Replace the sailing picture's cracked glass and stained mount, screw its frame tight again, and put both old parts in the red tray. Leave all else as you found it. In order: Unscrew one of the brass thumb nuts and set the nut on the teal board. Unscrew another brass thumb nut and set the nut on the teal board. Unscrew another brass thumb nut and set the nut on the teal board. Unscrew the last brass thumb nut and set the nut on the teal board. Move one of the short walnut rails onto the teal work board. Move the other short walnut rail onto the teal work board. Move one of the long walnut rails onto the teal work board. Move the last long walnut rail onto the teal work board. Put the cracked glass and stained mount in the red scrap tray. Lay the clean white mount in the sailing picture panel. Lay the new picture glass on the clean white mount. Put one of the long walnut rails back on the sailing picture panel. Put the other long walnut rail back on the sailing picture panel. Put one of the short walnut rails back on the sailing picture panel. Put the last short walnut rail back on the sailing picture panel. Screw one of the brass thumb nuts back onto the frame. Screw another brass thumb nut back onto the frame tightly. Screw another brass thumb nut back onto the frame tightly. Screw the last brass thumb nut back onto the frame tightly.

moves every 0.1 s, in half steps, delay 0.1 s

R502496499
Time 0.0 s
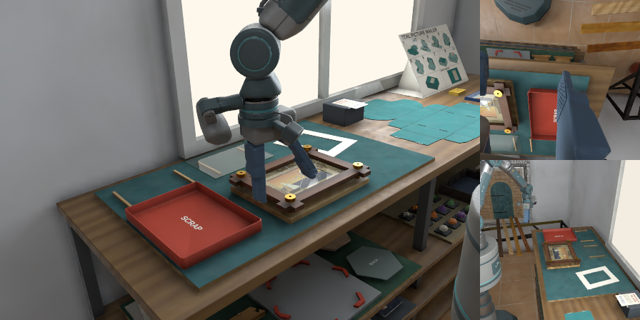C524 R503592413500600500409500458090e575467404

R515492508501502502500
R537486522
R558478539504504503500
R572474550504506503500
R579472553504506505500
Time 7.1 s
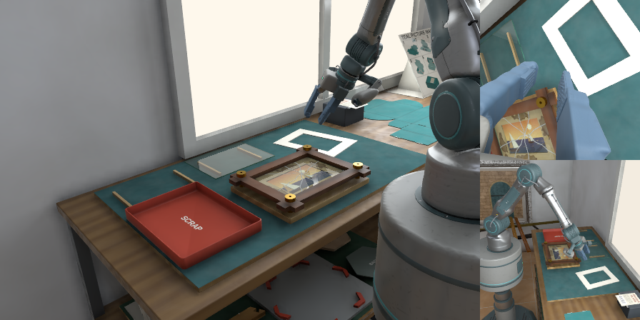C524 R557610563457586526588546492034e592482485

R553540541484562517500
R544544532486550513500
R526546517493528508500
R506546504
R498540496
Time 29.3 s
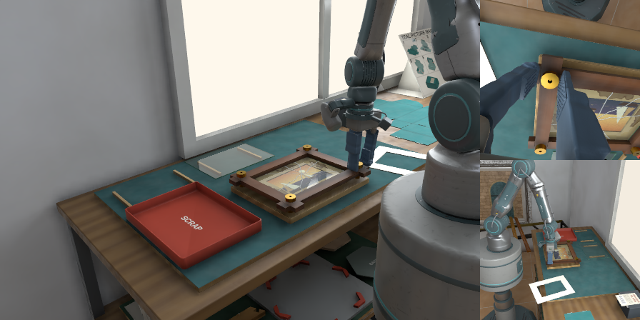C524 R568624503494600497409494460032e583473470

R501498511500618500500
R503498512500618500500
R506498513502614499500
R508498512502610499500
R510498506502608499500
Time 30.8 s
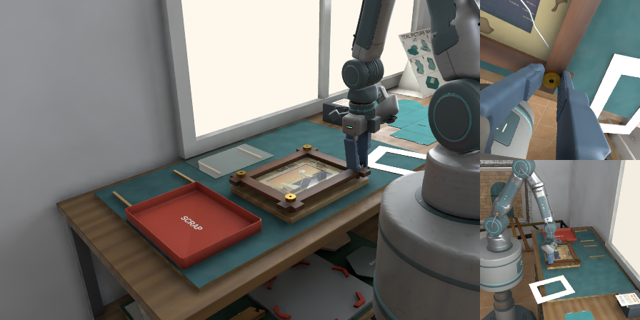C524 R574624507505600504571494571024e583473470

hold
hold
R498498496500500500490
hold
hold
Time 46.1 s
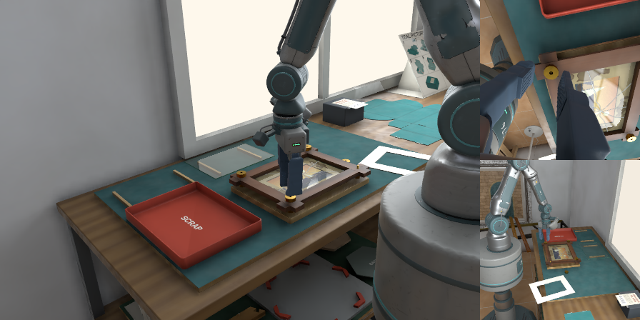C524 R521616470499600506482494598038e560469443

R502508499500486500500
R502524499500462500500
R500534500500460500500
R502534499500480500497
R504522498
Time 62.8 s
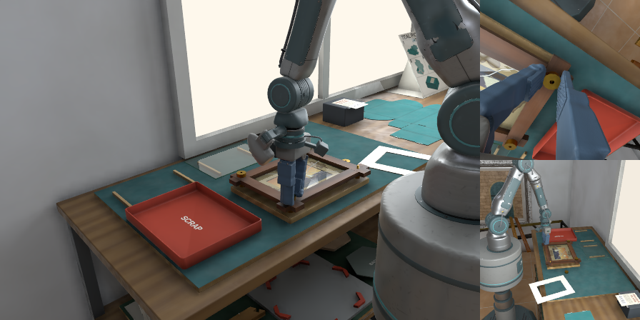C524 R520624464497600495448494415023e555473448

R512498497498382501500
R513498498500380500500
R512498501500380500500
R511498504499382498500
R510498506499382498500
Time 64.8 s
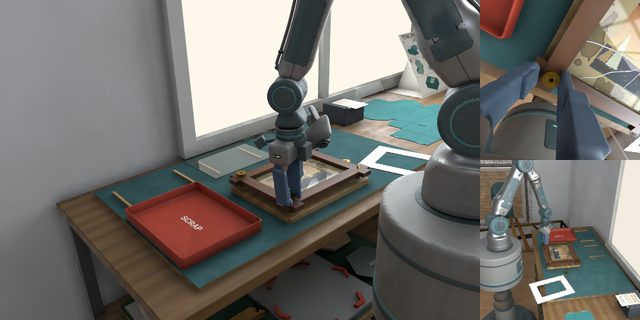C524 R525624469505600504572494569032e554473447

R509498487502610499500
R507498486500612500500
R502498486500612500500
R502498486500610500500
R499498485500610500500
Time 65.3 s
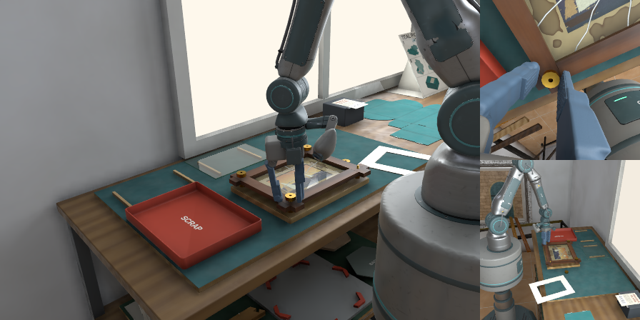C524 R525624466506600499598494482032e554473447

R496498486500610500500
R492498488500610500500
R491498491501612502500
R490498494501612502500
R489498496500610500500
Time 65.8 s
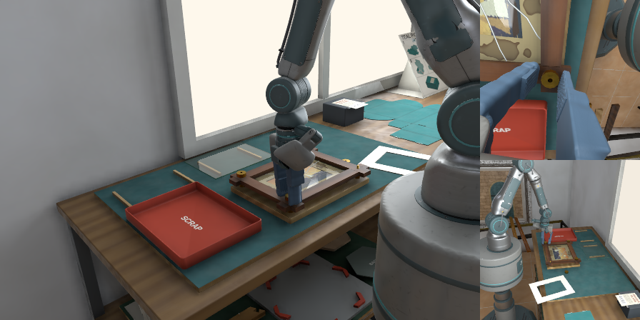C524 R523624463502600494533494406032e554473447

R487498500500610500500
R487498502501610502500
R488496503501610502500
R490496507500612500500
R494498510500612500500
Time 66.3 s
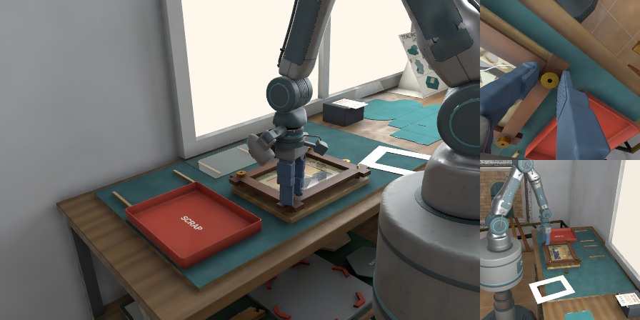C524 R519624463496600495436494424032e555473447

R497498512502610499500
R497498512502610499500
R500498509501590502496
R504498505501546502500
R505498502502512499485
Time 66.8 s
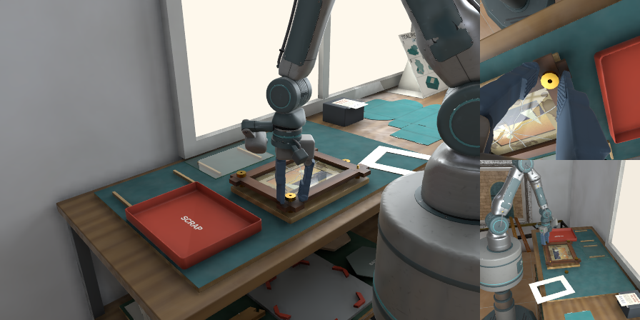C524 R518624466494600500400494505032e554473447

R504498500
R504498498500500500500
hold
R502498499500500500493
hold
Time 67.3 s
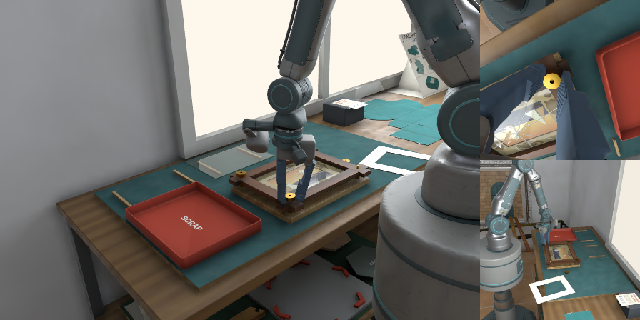C524 R519624467494600501400494507023e555473447

hold
R504498494500452500500
R504498489500406500500
R507498488498390501500
R507498488498390501500
R510498489500388500500
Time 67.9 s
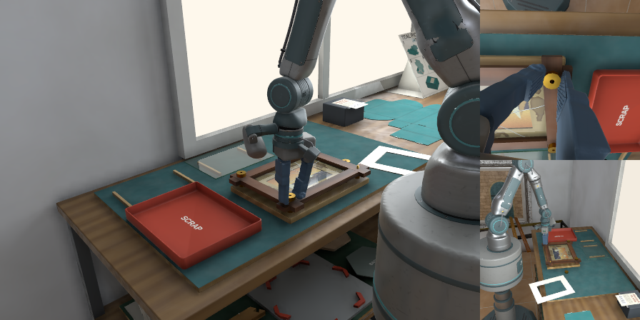C524 R519624465494600498411494454023e555473447

R511498490500388500500
R514498491498388501500
R515498495497388499500
R514498498499390498500
R515498499500390500500
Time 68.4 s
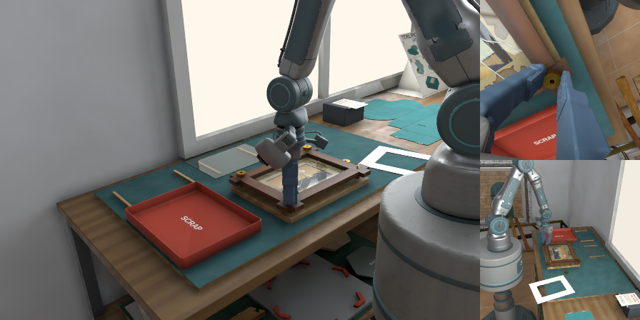C524 R522624463499600494496494400023e555473448

R514498502498388501500
R512498503499388498500
R512498506499388498500
R510498506499388498500
R508498507499388498500
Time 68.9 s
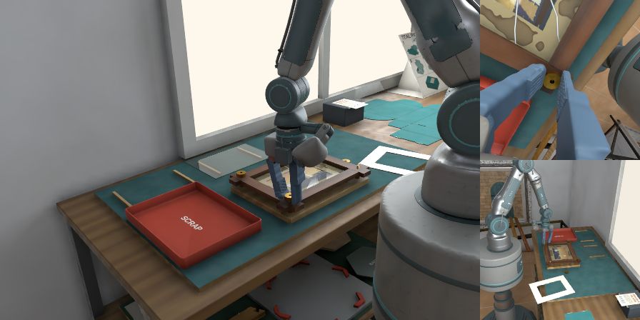C524 R524624465505600497584494446023e554473448

R506498508500388500500
R504498509500388500500
R502498508500388500500
R499498507499388498500
R498496505499396498500
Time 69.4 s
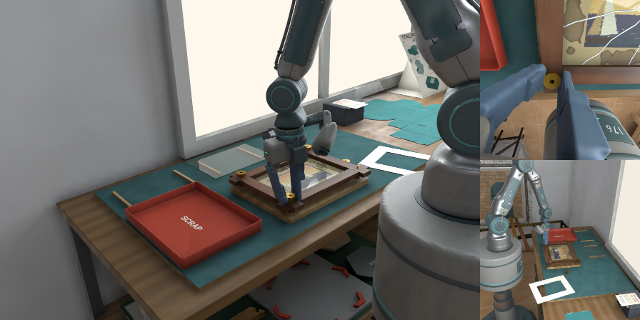C524 R524624468505600503589494546023e554473447

R499492503500436500500
R503488501500476500500
R505486497500496500500
R504486498
R502488499
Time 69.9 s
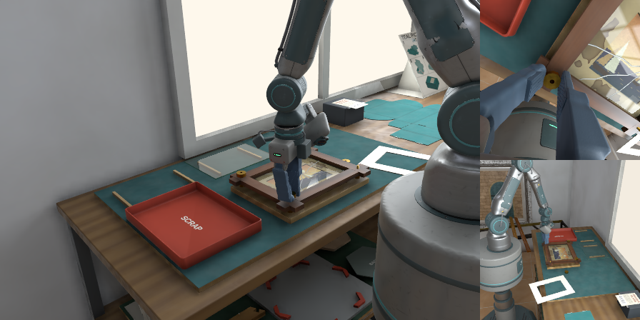C524 R524622469504600505555494583023e555472446

hold
hold
hold
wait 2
R504498500
hold
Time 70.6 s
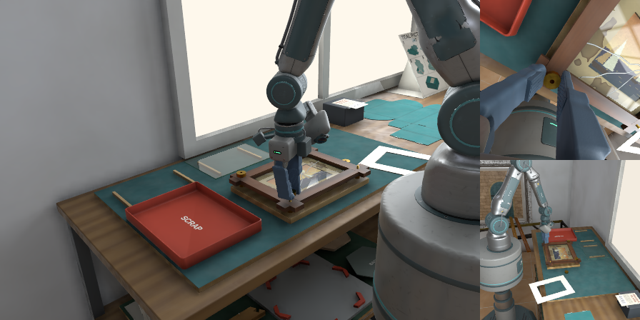C524 R524621469504600505556494583023e556472446

hold
hold
R498480510500516500500
R492466521500536500500
R484472536500568500500
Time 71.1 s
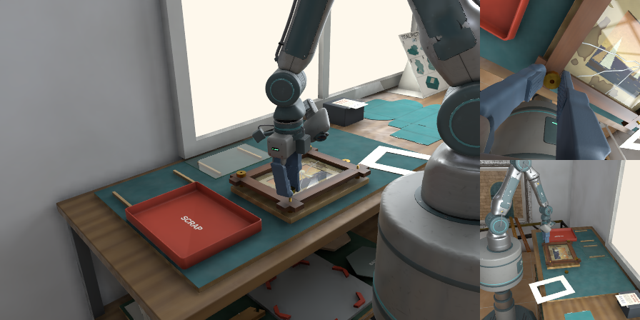C524 R523619471504600504563494578023e557471445

R476488551500596500500
R471498560500608500500
R471500560502610499500
R472498558503610501500
R472496558503610501500
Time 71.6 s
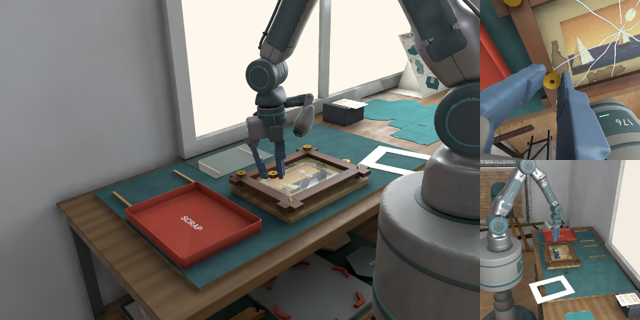C524 R515617485507600499600493497023e555474453

R472496558503610501500
R470498558502610499500
R470498558501610502500
R470498558501610502500
R471498560503610501500
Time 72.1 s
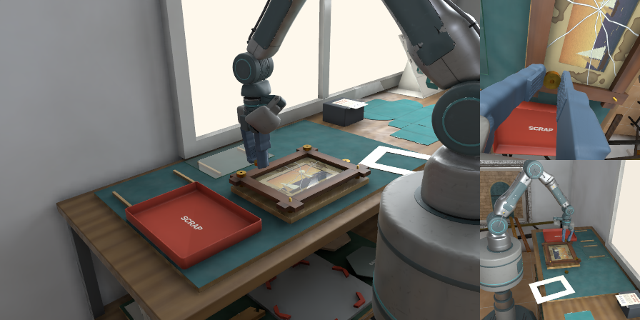C524 R506616503502600493538493408023e551482465

R470498558503610501500
R470498558503610501500
R470498558503610501500
R474502557503608501500
R477514549503600501500
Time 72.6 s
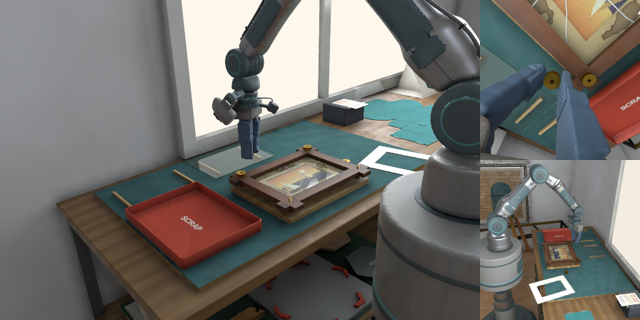C524 R497617519497600495440494420023e548489473

R486542531501562502500
R493566514
R500572504
R502562499
R504544498
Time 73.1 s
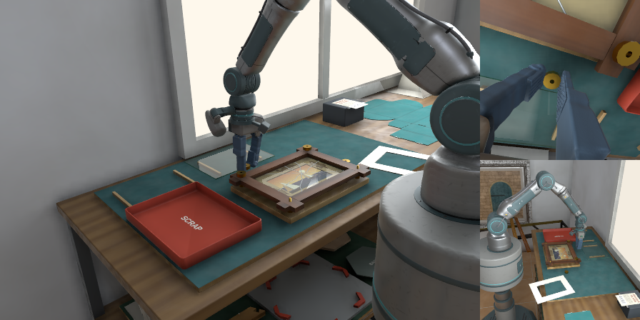C524 R495631524495600496421494439023e543497479

R503526496
R504510498
hold
hold
R504504498500500500511
R503504496
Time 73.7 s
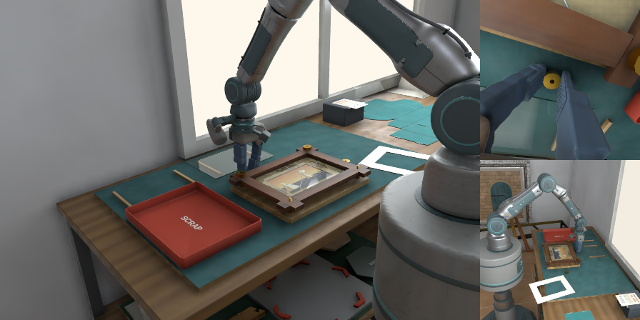C524 R495636524495600496421493439023e542501481

hold
hold
hold
hold
R501502497500500500504
R500502496
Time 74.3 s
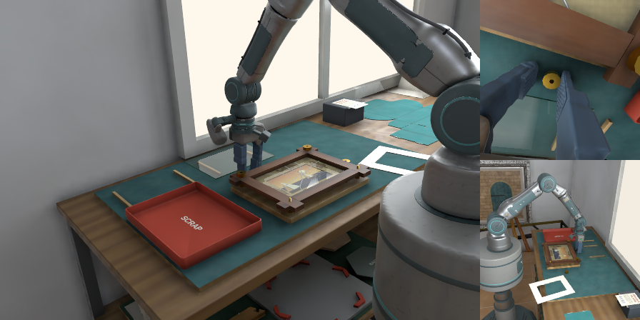C524 R495636524495600496421493439034e542501481

R500486496
R500456496
R501428497
R503412496
R503424492500514500500
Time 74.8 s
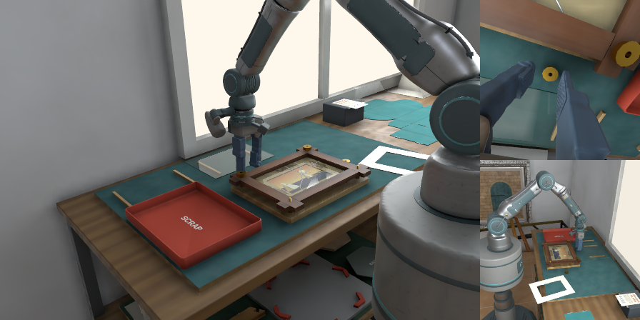C524 R494626523495600496421493439038e545493476

R501450488500540500500
R500476482499568498500
R500488478499590498500
R500492476500604500500
R501496473503610501500
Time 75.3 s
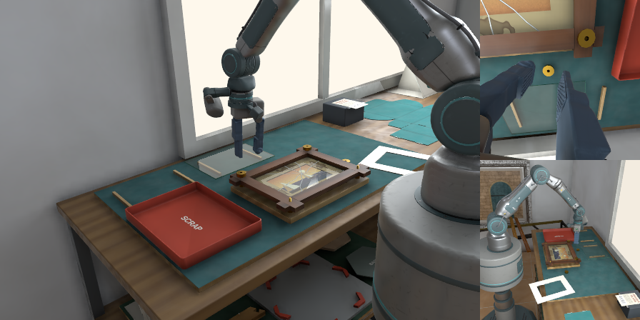C524 R494616520494600499402494481038e548488471

R502498472502610499500
R501498471500610500500
R502498472500612500500
R502498472500612500500
R503498470500610500500
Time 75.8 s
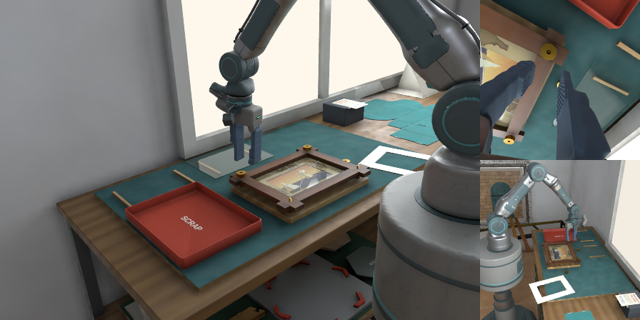C524 R494616512496600505434494575038e547485466

R501498471500608500500
R502498477500584500500
R504498489502542499500
hold
hold
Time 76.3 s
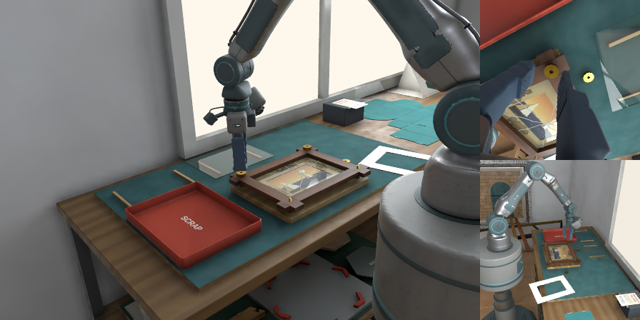C524 R494616506501600506507493600038e545484462

hold
R503516501498504501496
R503532501498510501500
R503534501500508500500
R504526498500504500497
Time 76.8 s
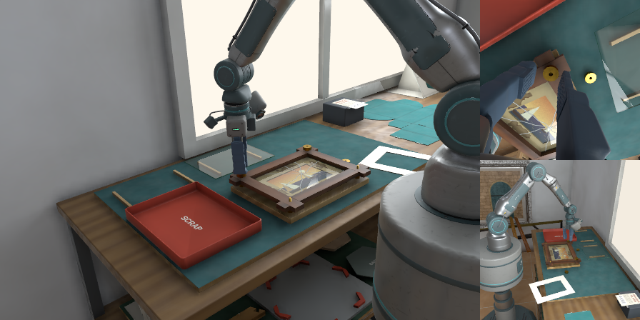C524 R494620507501600506511494599034e544486464

R503514496
R503504496
R503498496
hold
hold
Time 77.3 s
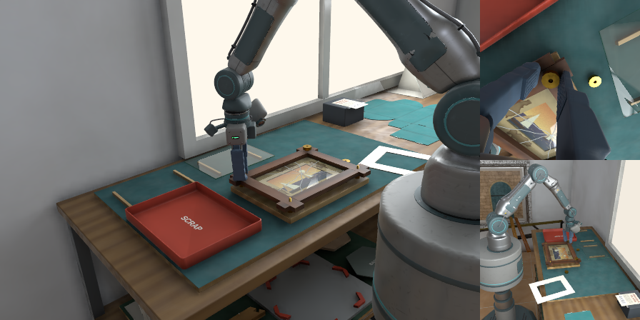C524 R494624506501600506513494599031e542488465

R502498499501500502497
hold
hold
hold
R503498496500500500489
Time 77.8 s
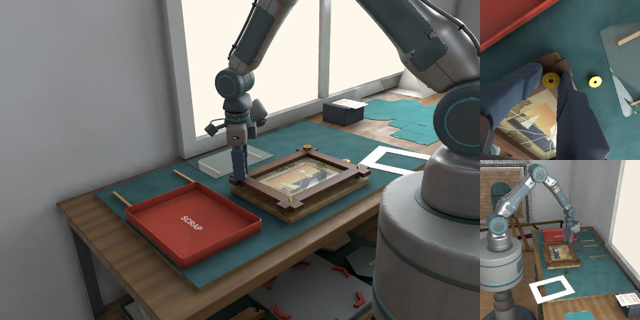C524 R494624506501600506513494599028e542488465

hold
hold
hold
hold
R504498498500500500490
hold
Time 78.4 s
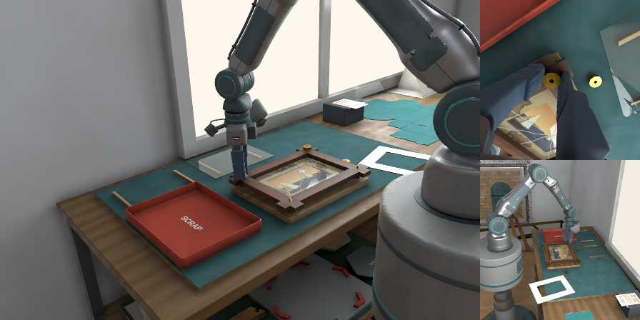C524 R494624506501600506513494599024e542488465

hold
R497498499499452498500
R492498497499404498500
R491498495498386501500
R492498493498386501500
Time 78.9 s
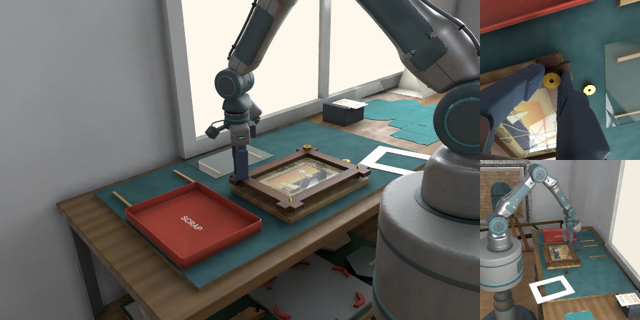C524 R493624506499600507479493597024e542488465

R493498490499384498500
R495498489499384498500
R498498487498386501500
R500498487498386501500
R502498486500386500500
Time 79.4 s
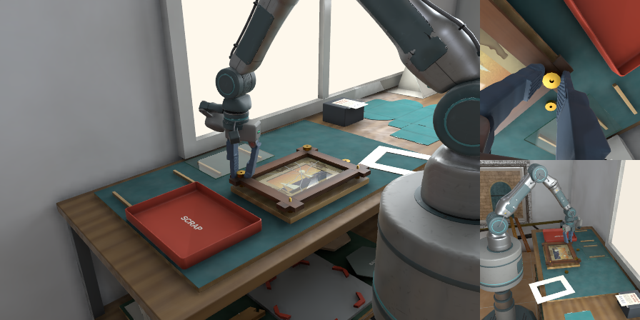C524 R490624504494600501402494517024e543488465

R505498487500386500500
R507498488500386500500
R510498489497386499500
R514498491499386498500
R514498493500384500500
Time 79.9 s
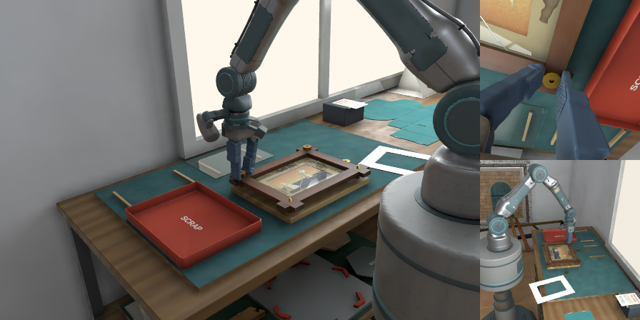C524 R491624501495600496430494429024e543488465

R515498495500386500500
R514498498500386500500
R516498501499386498500
R515498504499386498500
R514498507497386499500
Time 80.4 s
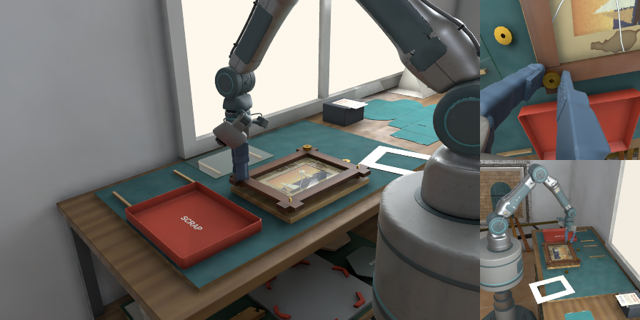C524 R494624500501600494529494405024e542488465

R512498507497386499500
R510498511499386498500
R508498512499386498500
R503498512499386498500
R502498513500386500500
